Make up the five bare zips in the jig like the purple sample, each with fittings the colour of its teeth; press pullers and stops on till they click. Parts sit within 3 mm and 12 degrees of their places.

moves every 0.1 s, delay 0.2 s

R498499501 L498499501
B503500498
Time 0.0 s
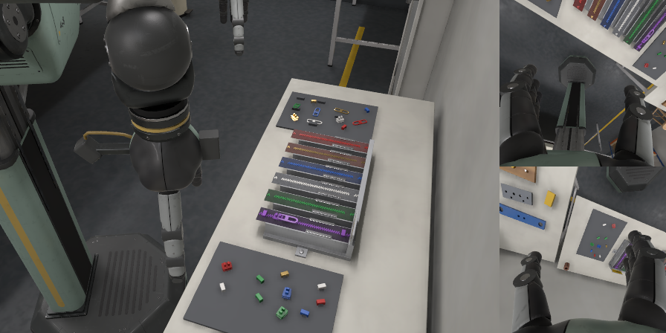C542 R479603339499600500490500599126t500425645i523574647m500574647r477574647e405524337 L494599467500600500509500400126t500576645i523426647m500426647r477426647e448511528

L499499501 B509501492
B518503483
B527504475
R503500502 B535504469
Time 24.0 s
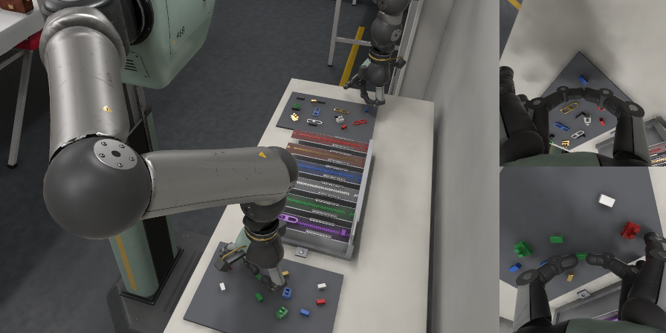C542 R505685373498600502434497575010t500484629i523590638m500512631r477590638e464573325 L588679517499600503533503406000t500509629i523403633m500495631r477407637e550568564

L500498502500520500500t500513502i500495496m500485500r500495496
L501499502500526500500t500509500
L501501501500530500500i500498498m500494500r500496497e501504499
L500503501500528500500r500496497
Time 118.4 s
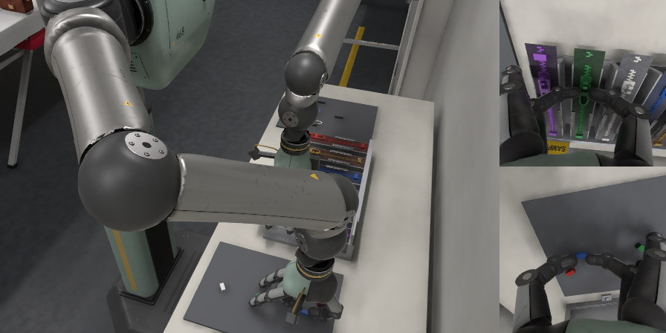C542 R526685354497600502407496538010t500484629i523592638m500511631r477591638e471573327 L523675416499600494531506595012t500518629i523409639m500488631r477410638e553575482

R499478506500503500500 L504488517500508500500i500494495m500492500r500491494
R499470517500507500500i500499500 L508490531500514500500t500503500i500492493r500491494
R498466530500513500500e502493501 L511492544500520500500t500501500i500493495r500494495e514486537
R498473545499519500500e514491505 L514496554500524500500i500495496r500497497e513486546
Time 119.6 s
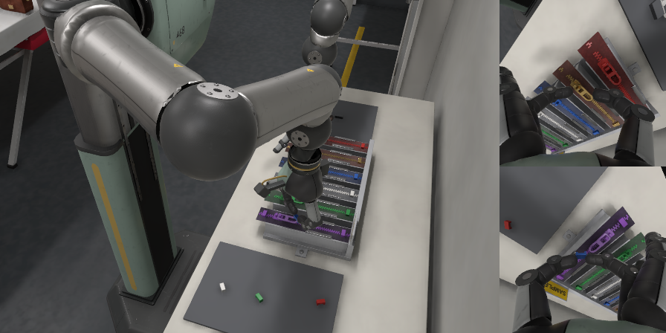C542 R525667400499600502454498589010t500484629i523591638m500511631r477591639e492566340 L537669467496600497592505540027t500523629i523399631m500479631r477402633e561562531

R497499559500527500500e538501548 L514500558500528500500e476505561
R497501559500526500500e533503550 L513505556500527500500i500498498e473515559
R497503555500525500500e528500550 L512512552500525500500
R498506545501522500500e520503543 L510519538500519499500r500496496
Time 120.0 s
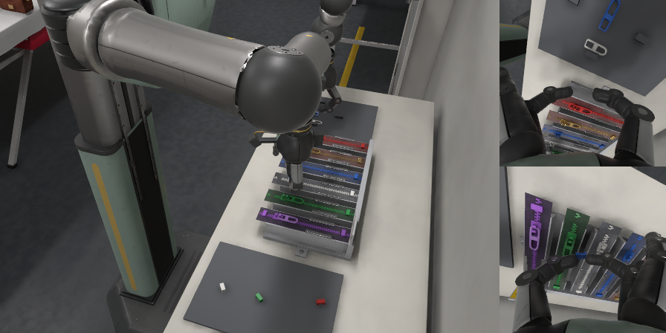C542 R524667427500600502495498600010t500484629i523591638m500511631r477591639e511566360 L545669494496600499600504497027t500523629i523398630m500479631r477402633e552561559

R498510533501516500500e513509532 L506523523501512499500e491519515
R499511519501510500500 L503520510501507499500e497517506
R499510507 L500514503e500507500
R499505501 L499506500r500496496e502502499
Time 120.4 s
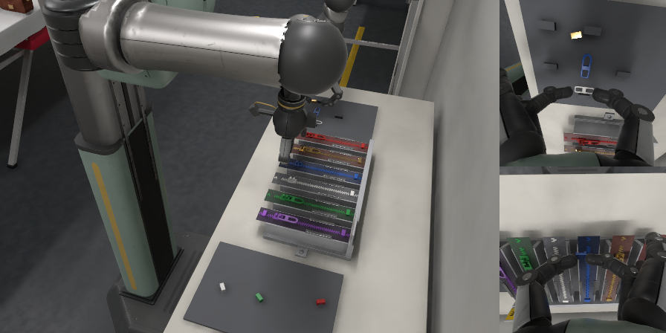C542 R523670449500600502528498596010t500484629i523591638m500511631r477591639e521569381 L549678513496600501595504468027t500523629i523397629m500479631r477402633e543570575

R498501500500501499500
hold
L499499500500500500500
Lr500496496
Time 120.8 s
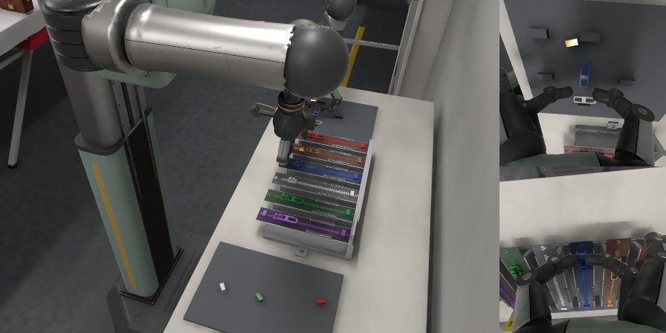C542 R523673450500600502531498595010t500484629i523591638m500511631r477591639e521570382 L550681513497600501594503467027t500523629i523397629m500479631r477402634e543570574

hold
R499500498 L499499498
R498500497i500499501m500496498 L498499497
L498499497r500496497
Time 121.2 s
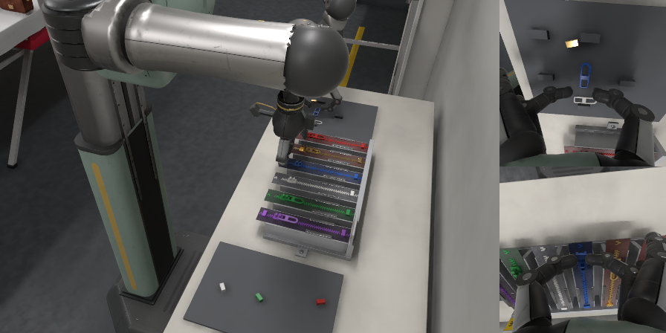C542 R523673450500600502531498595010t500484629i523591638m500511631r477591639e521570382 L550681513497600501594503467027t500523629i523397629m500479631r477403634e543570574

hold
hold
Lr500496496
R499502501501500500500 L499504501
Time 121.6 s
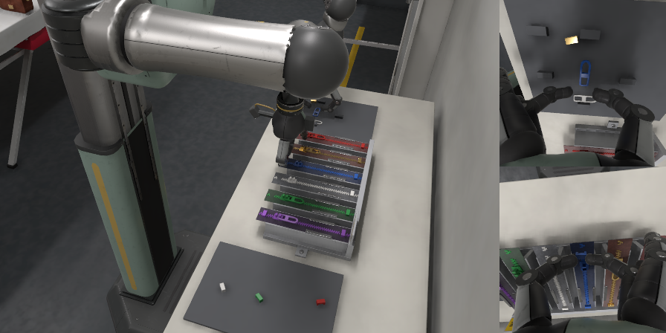C542 R523673450500600502531498595010t500484629i523591638m500511631r477591639e521570381 L549681512497600501594503467027t500523629i523397629m500479631r477402633e543570574

R499505502501500499500 L498509501t500498500m500502500
R499506501 L498511501t500495500m500506500
R499504500 L499511500e501509498
R499502499 L499507500t500496500m500506500e499510501
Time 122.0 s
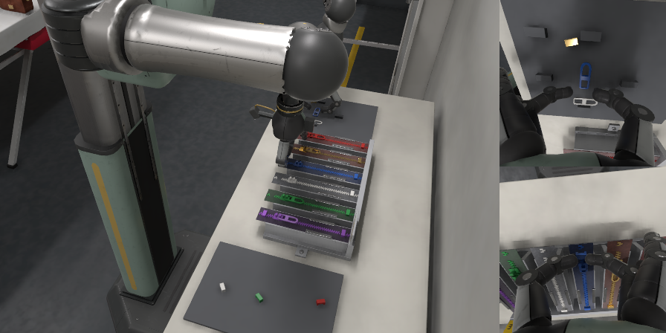C542 R523674450501600503531497595010t500484629i523590638m500511631r477591639e521571381 L549683513497600501594504467026t500522629i523397629m500479631r477401633e544571574

R498501499 L499503499t500497500m500506500e499507502
R498500498 Lt500497500m500506500e500504499
Lm500506499
R499501499 Lt500500501m500503499
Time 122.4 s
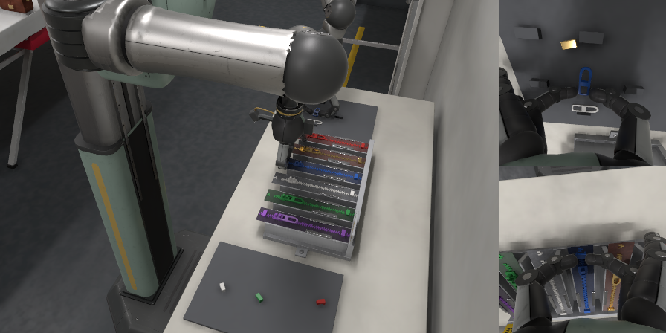C542 R523676450501600503531497595010t500484629i523590638m500511631r477591639e521572382 L550686513497600501594503467014t500518629i523397629m500486631r477402633e543575574

R499502499 Lt500500499i500502502m500503497r500497497
R499502499 Li500506505r500499499
R499503500 Lm500503498r500501500
Li500505504
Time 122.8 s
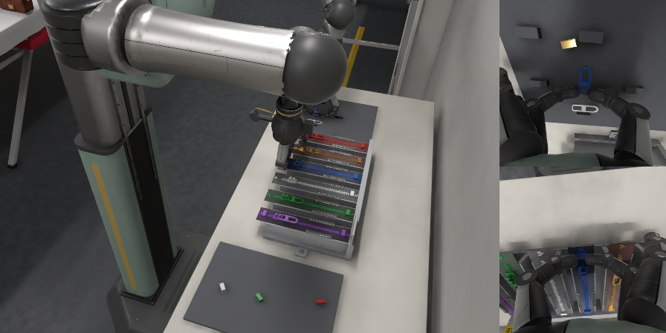C542 R523676450501600503531497595010t500484629i523590638m500511631r477591639e521572381 L549686513497600501594503467011t500517629i523398629m500489631r477402633e543575574

Li500505504m500502500r500499500
hold
hold
R498501499t500501500m500498499 L499496500t500498500r500501501
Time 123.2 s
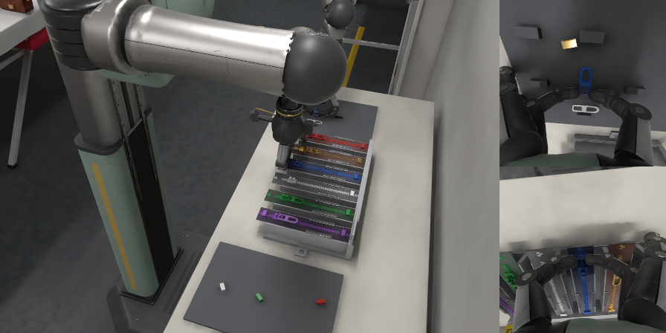C542 R523676450501600503531497595010t500483629i523590638m500511630r477591639e521573382 L549686513497600501594503467011t500517628i523405635m500489630r477404635e543575574

R498500499t500501500m500499500 L499492499r500504503
R498499499t500499500m500501500 L499486498m500503499r500503502
R498498499 L498480496500502500500t500498499r500501500
R498494499t500498500m500502500 L495473488500508500500r500501500
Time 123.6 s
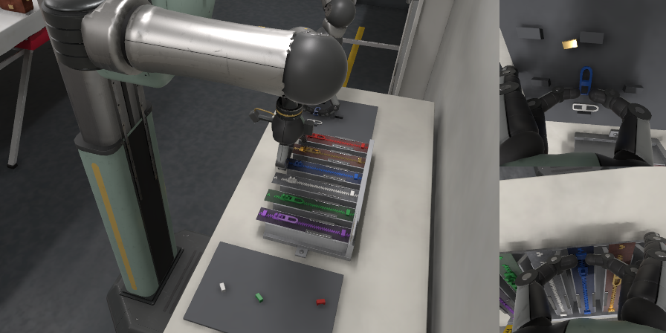C542 R523676450501600503531497595010t500484629i523590638m500511630r477591639e521573382 L549684513497600501594503467011t500517629i523406637m500489631r477406636e543574574

R498490498t500497500i500502499m500503500r500501499 L493469478501515500500t500497499r500502501
R496490491501498500500t500494500i500505496m500507500r500505496 L490474465501523500500
R492491481501496500500t500494500i500508494m500508500r500508494 L488483456500529500500e527488456
R486494468500493500500t500496500i500508494r500509493 L487491451500531500500
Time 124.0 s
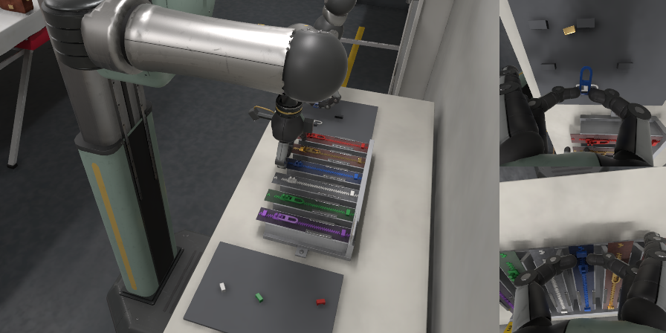C542 R522674450501600503531497595014t500482629i523591638m500513631r477591638e521571381 L548674508497600501590503456010t500517629i523406637m500489631r477408637e545570572

R480496457500490500500i500507495r500507494 L486496450500533500500
R476498449500489500500i500504496e474492453 L485499451500532500500
R474499444500488500500i500502498r500503498e466492449 L486499451500532500500
R473500443500488500500i500501499e459495448 L486499451500532500500
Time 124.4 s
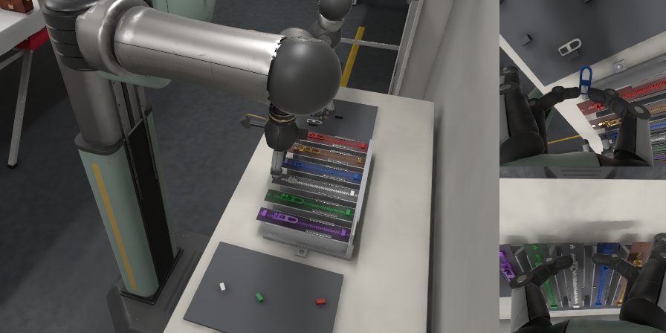C542 R517671437501600504521496598026t500477629i523600631m500521631r477600632e515569367 L543670487498600503560503420010t500517629i523406637m500489631r477409637e557567550

R473500442499488500500i500504496e451494446 L486499451499533500500
R473499442499487500500t500501500i500504496e444495450 L486500452499532500500
R474499443499487500500e436498453 L487501455499530500500
R474500443500487500500i500502498e427500458 L489501462499525500500
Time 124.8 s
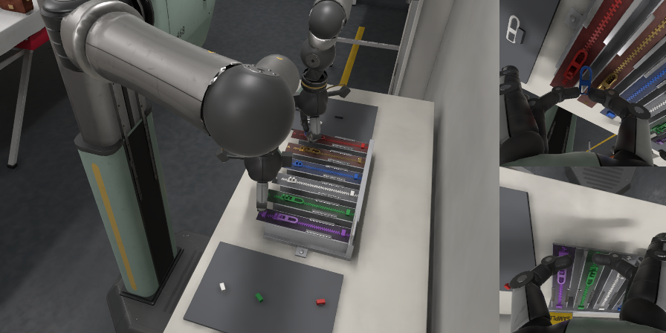C542 R505671408500600504500496600027t500476629i523600631m500521631r477603629e491565339 L536670463500600503508503400010t500517629i523406637m500489631r477409637e562566518

R474501444500488500500 L492502472500519500500
R475503446499488500500e420512474 L495503482500513500500
R476508449499488500500e426516484 L497504491499508500500
R482515461499491500500e448516494 L498503498e501503499
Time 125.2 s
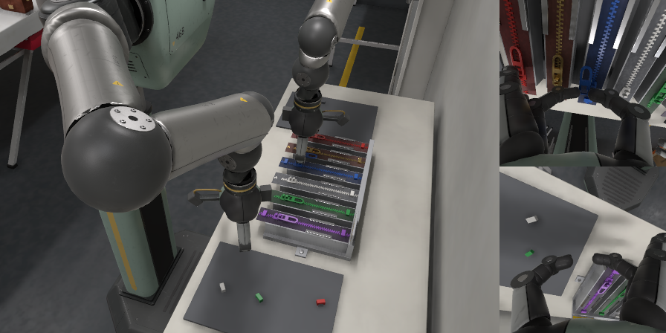C542 R495671386500600504483496598026t500477629i523599632m500521631r477602629e465565325 L532671448501600503475504403010t500517629i523406637m500489631r477409637e560566505

R488520473499494500500e468515498 L500501501e500501498
R493518486
R498512496499499500500 L500500501
R499506500
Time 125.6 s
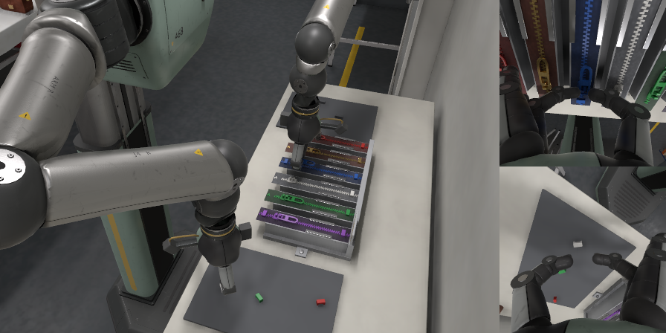C542 R487679367499600504469496595026t500477629i523599632m500521631r477602629e439573321 L532672445501600503468503405010t500517629i523406637m500489631r477409637e560567502

hold
R499499501
hold
hold
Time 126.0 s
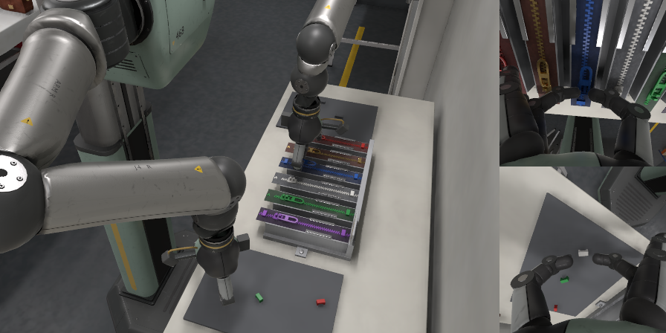C542 R486682367499600503469496595026t500477629i523599632m500521631r477602629e439574321 L532672445501600503468503405010t500517629i523406637m500489631r477409637e560567502

hold
R500499502 L500499502
R501498503 L500500504
hold
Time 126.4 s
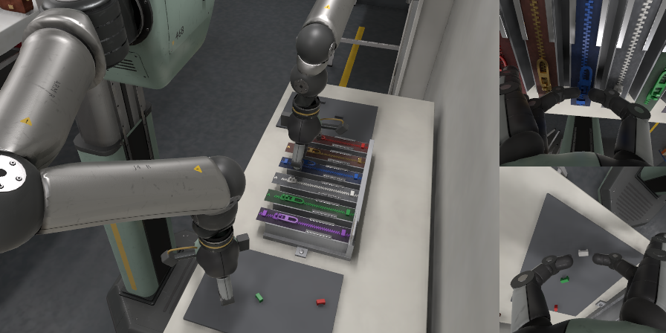C542 R486681367499600503469496595026t500477629i523599632m500521631r477602629e439573321 L532672445501600503468503405010t500517629i523406637m500489631r477409637e560567502

R500499502
L499499501
hold
R499500501
R500504503 L501501502
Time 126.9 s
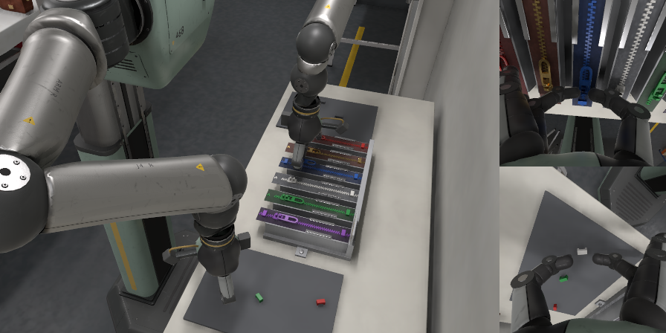C542 R487681367499600503469497595026t500477629i523599632m500521631r477602629e440573321 L532672446501600503468503405010t500517629i523406637m500489631r477409637e560567503

R501507504500499500500t500502500m500498500 L501503502501501499500
R501507503t500505500m500495500 L501505501
R500506501 L500505501500500500500
R499504501m500495500e501505501 L499504501
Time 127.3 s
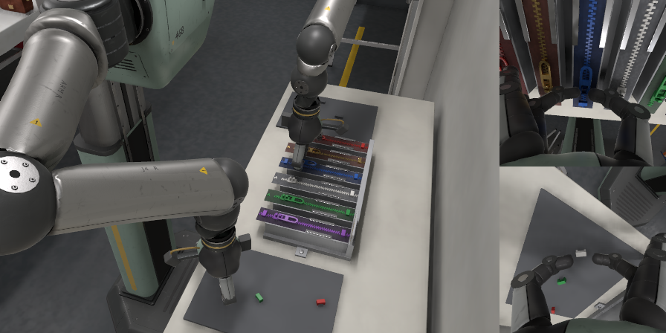C542 R487684368499600503468496595025t500478629i523599632m500520631r477602629e442574321 L532673446502600503468504405010t500517629i523406637m500489631r477409637e560567502

R499502502t500503500m500495500e500506501 L499504501
Rt500503500m500495500 L499503501
Rt500503500m500495500 L499502501
Rt500504500m500495500
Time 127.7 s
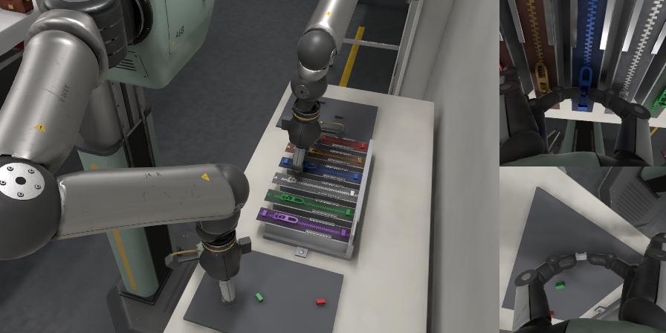C542 R487686368499600504468496595014t500482629i523599632m500514631r477602629e442576321 L532675446502600503468504405010t500517629i523406637m500489631r477409637e560569502

R500498501t500500499m500498498
Rt500500499i500501499m500497498r500497502
Rt500502498i500499501m500496497r500496504
R499498501i500498501m500497499r500494505
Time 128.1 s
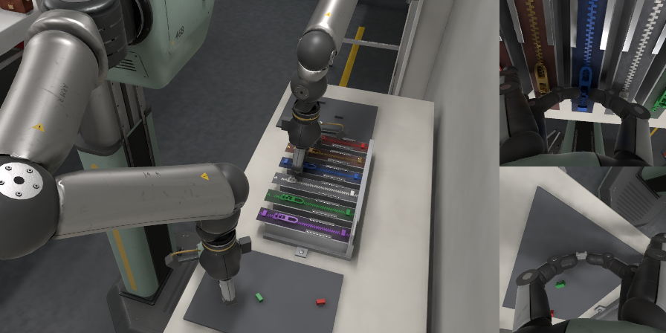C542 R487685368499600504468496595010t500484629i523599632m500512631r477602629e442576321 L532676446502600503468504405010t500517629i523406637m500489631r477409637e560569501

Ri500499501r500494505
R500498501
R500498501i500497502
Ri500499501
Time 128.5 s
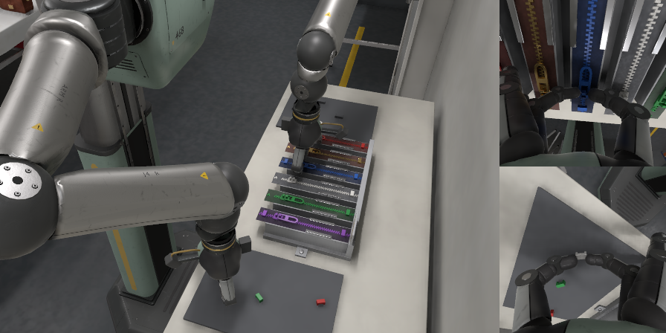C542 R487685368499600504468496595010t500484629i523597634m500511630r477596635e442576321 L532676446502600503468504405010t500517629i523406637m500489631r477409637e560569501

hold
Ri500499501
Ri500499500m500497499
R499498501 Lt500499499m500502499
R499494501 L500500502t500499500m500501500
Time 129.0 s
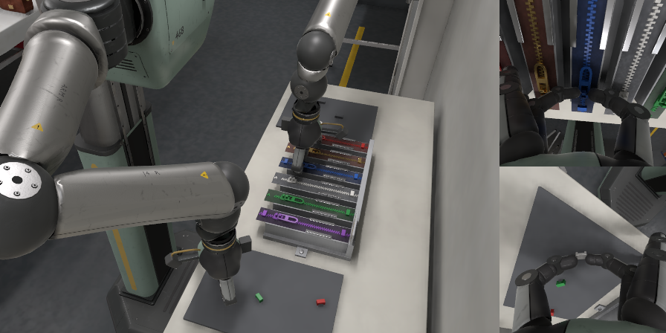C542 R487685368499600504468496595010t500484628i523596635m500511630r477594636e442576321 L532676446502600503468504405010t500517629i523406637m500489631r477409637e560569501

R500488501 L500499502t500501500m500499500
R500482503500501500500
R502477509500502500500 L499497501t500502500m500498500
R509472522500505500500 L499493501t500502500m500498500
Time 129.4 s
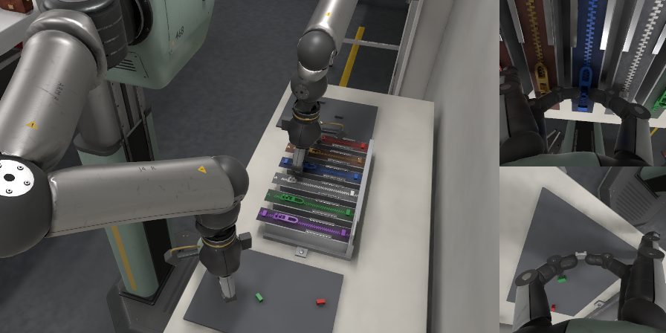C542 R487681368499600504468496595009t500484628i523591639m500511631r477594636e440575321 L532675446502600503468504405011t500517629i523406637m500489631r477409637e560569502

R515473535499509501500 L500489503t500504500i500496497m500494500r500495497
R521481548499513501500 L501486508500499500500t500507500i500494495m500491500r500492495
R525491556500515500500e577496519 L503486518t500505500i500493494m500493500r500492494
R526496560500516500500e582497528 L507487533500498500500t500502500i500495495r500495495
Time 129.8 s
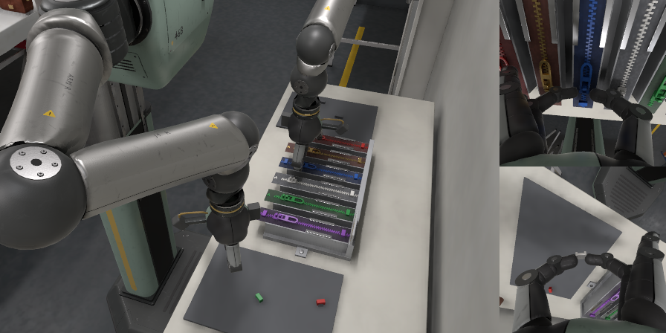C542 R492670379499600503478497598009t500484628i523591639m500511631r477594636e449572322 L532672447502600503468504405018t500520629i523405635m500485631r477406636e560567502

R526498560500516500500e578497537 L509490546500496500500i500496497r500496496
R525499561501516500500e572492546 L510495556500495500500r500497498
R525499561501516500500e563494551 L511498561500495500500r500498498
R525500558500515500500e554502551 L511499562500495501500r500496496
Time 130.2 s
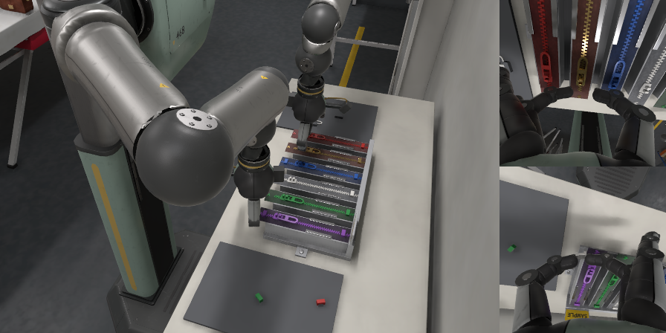C542 R504669404500600503502497600009t500484628i523591639m500510631r477594636e484571334 L536667462502600503472504404026t500523629i523398630m500479631r477402633e562563516

R523501554501514500500e542506549 L511499561500495501500r500497497
R519504545501512500500e531501542 L511500560500495500500
R513506533501509500500e522496534 L510500560501495500500
R508506518500505499500e513497522 L511499559501495500500
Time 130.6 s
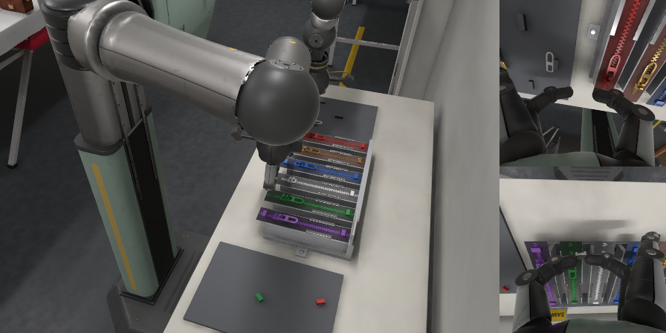C542 R515670429500600503524497597009t500484628i523591639m500510631r477594636e508570357 L542667489501600503480503402026t500523629i523398630m500479631r477398630e558562546

R503507507500502499500t500502500i500505496m500498499e505503509 L510502558500495500500
Rt500500501i500509493m500501501r500504497e501505501 L510509555500495500500
R498496497t500503501i500512490m500498501r500508493 L494497479501502500500
Rt500505501m500496501
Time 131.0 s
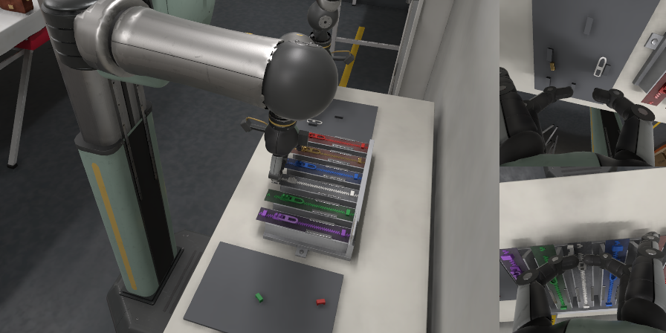C542 R518673436501600503531497595005t500486628i523591639m500508629r477594636e515569368 L547669516500600503487503401026t500523629i523398630m500479631r477398629e542563575

Rr500504496
Rt500505500
Rt500505500
Rt500500499m500498499
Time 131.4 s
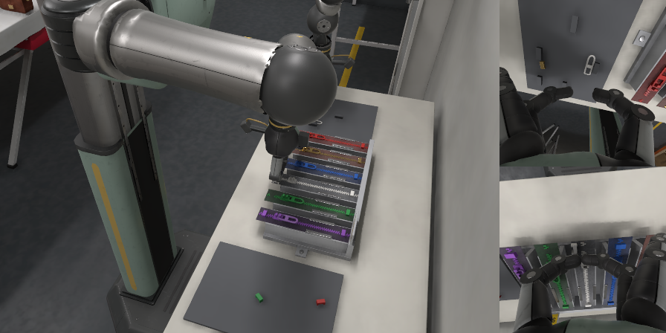C542 R518672435501600504530496595000t500489629i523599633m500505631r477598633e515569367 L545667506500600504485504401026t500523629i523398630m500479631r477398629e546563570

Rt500501498i500502498m500495497r500502498
Rt500501498i500499500r500500499
Ri500499501m500496498r500499500 L500499497
R499500499t500502499
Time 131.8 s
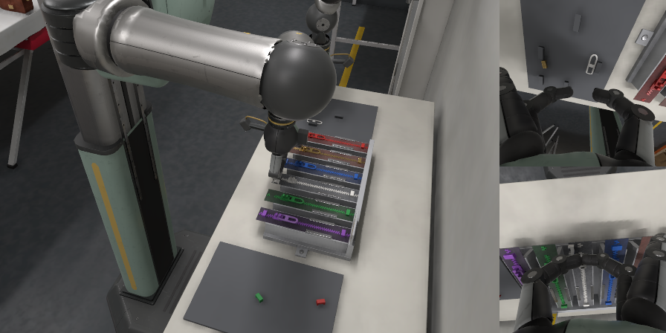C542 R518672436501600503530497595000t500490629i523598633m500505631r477598634e515569367 L545667508501600503485503401026t500523629i523398630m500479631r477398629e546563570

R498498499500499500500t500501499m500498498r500502498 L498499497500499500500t500499500m500501500
R497494495500498500500t500496500i500503497m500504500r500502498 L495498492500496501500
R496491486500495500500t500490501i500504496m500513500r500505496 L492498482501492502500
R494491472500491500500t500488500m500516500r500511491 L488498468501486504500e520497463
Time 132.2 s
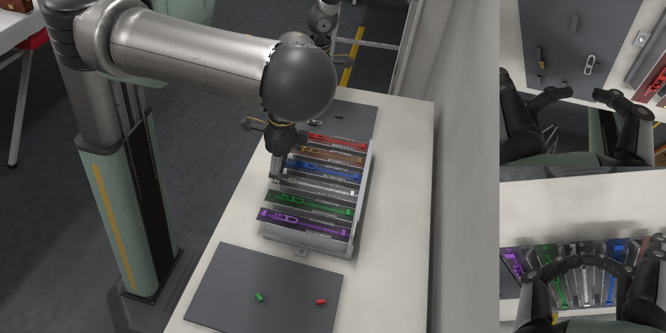C542 R518671435501600503529497596000t500490629i523597634m500505630r477592638e514568366 L545667506500600503487503401025t500522629i523398630m500480631r477398629e547563568

R492493459500487500500t500490500i500503497 L484498457501482505500e523496455
R490496450500483500500t500494500r500508493 L483498453501480505500
R489498445500481500500 L481499452501479506500
R488499445500481500500e455494459 L481500453500479507500
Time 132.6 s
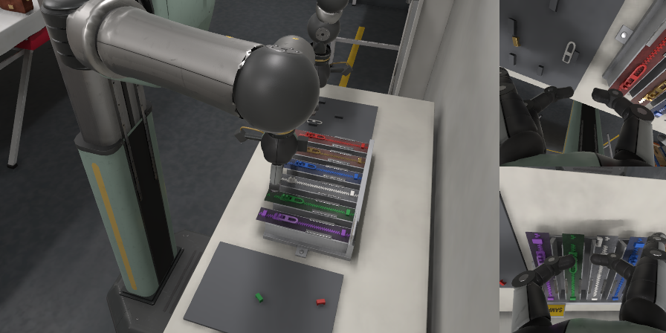C542 R515668418500600503510497599024t500479629i523596635m500520630r477602630e504564351 L539667489492600504513505401025t500522629i523398630m500480631r477398629e556562550

R488498445500481500500i500505496e451492462 L482499453499479506500
R488499446500481500500 L482499454498479506500
R489500446499481500500 L483499454497479506500
R490500445499480500500i500504496 L483500454497479506500
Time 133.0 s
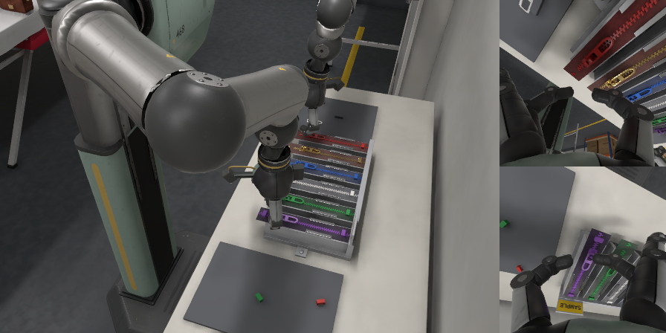C542 R511668397499600504484496599026t500477629i523597635m500521630r477603629e487562336 L532667470482598500539507408025t500522629i523398630m500480631r477398629e560565537

R490504446499480500500i500504497 L482500454497479506500
R490511448500482500500 L481501453496478505500e501514475
R491519458500485500500 L483501457496480504500
R494525471499489500500e484516495 L485502462496482504500
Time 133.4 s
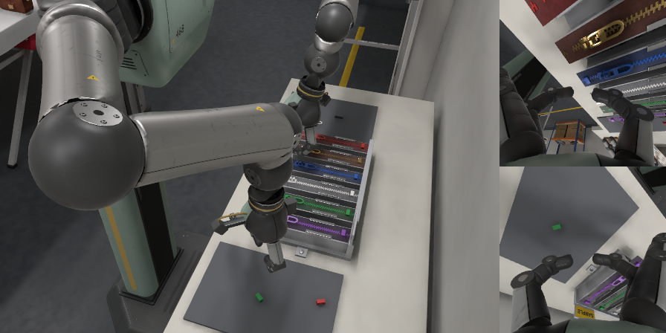C542 R507669373498600503457496590026t500477629i523600631m500521630r477603629e464563325 L524667449475596489566509425024t500522629i523398630m500480631r477398629e562572525

R497524485499494500500e495517498 L489504471497486504500
R499518495e499514500 L493505481497491502500e499509492
R499509500e501509500 L496504492498495501500e499508497
R499503501499500499500 L497501498
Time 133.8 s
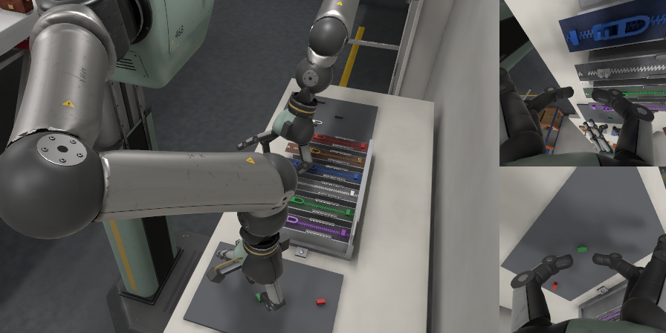C542 R505680361497600504445496583026t500477629i523603629m500521630r477603629e454569322 L518668433473594478582510443024t500522629i523398630m500480631r477398629e561577516

L498501501
hold
hold
L498505503
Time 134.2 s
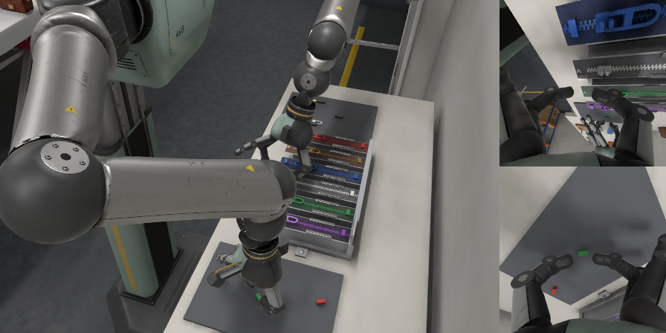C542 R505681361498600503444497583026t500477629i523603629m500521630r477603629e454571322 L517669431473593476583510446024t500522629i523398630m500480631r477398629e561580515

L496509504
L497510503
L499509502t500499500m500502500
L499506501t500496500m500505500
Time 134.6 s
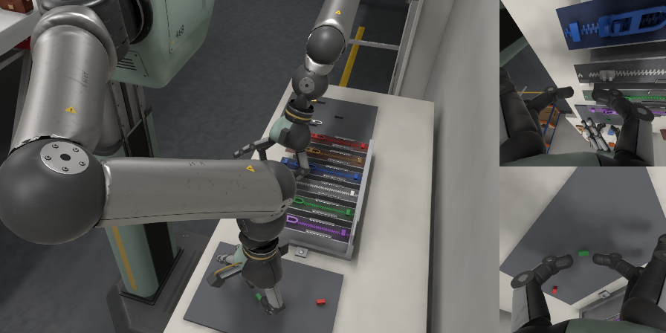C542 R505681361498600503444497583026t500477629i523603629m500521630r477603629e454571322 L516672432473593477583510445024t500522629i523398630m500480631r477398629e561581515

L499504501m500505500
Lt500496500m500505500
L499501501t500496500m500505500
Lm500505500
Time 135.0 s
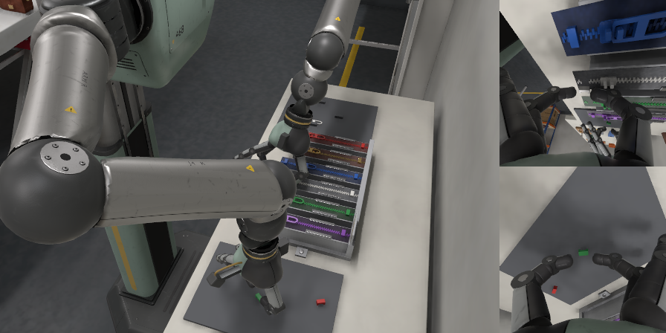C542 R505681361498600503444497583026t500477629i523603629m500521630r477603629e454571322 L516675432473593477583510445017t500519629i523398630m500484631r477398629e561583515

Lt500497500m500505500
Lt500501499m500501499
Lt500499499i500502501m500503498r500503503
Li500503503r500505504
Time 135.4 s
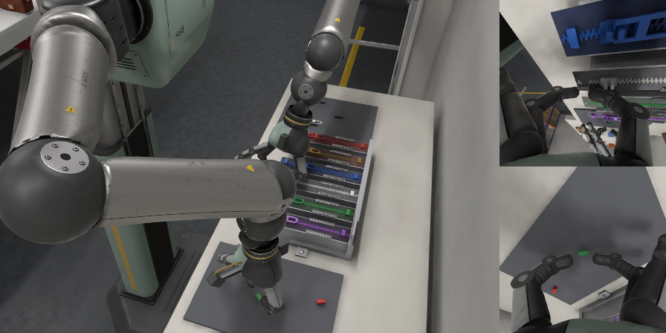C542 R505681361498600503444497583026t500477629i523603629m500521630r477603629e454571322 L516675432473593476583510445012t500517630i523398630m500488632r477398629e561583514

Lt500497499i500505504m500504499r500506505
Li500506505r500506505
Lr500506504
Lt500498499i500504503r500505504
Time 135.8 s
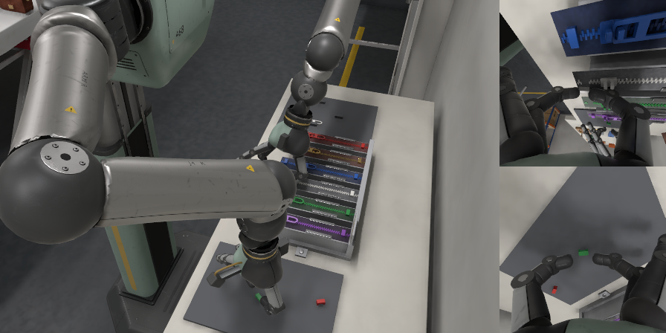C542 R505681361498600503444497583026t500477629i523603629m500521630r477603629e454571322 L516675432473593476583510445011t500517629i523402633m500488631r477403633e561583514

L500499501i500503502
hold
L500498501i500502501m500503498
L499497502
